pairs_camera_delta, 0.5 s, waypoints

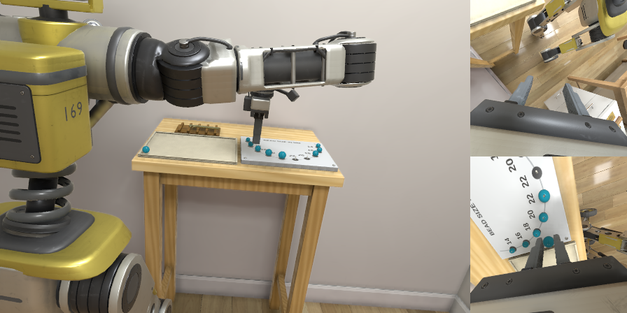R 60 -53 934, -9 92 38, -9 37 -92, 21. L -430 -161 963, -3 99 -10, -65 -9 -76, 60. Base. Camera 358, 9 -92 -38

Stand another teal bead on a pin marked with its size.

R: position x=+105 y=+24 z=-9 rotation rx=-0.2 ry=+0.0 rz=-0.1 grip=-3 | L: position x=+0 y=+0 z=+0 rotation rx=-0.3 ry=-0.6 rz=-0.2 | base forward=+0 left=+0 turn_left=+0.0
